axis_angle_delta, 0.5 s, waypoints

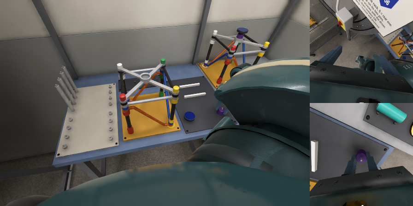R 199 -576 27, 1 1 -100, -99 -12 -1, 29. L 108 322 525, 54 -2 -84, 9 -99 8, 110. Base. Head -42 48. Camera 88 -53 554, 50 -45 -74, -67 -74 0

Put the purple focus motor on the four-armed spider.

right position: 0.5 0.6 3.0; rotation: -0.74 -0.67 0.01 0.1; gripper: 0.0
base: 0.0 0.0 0.0
head: 0.1 0.0
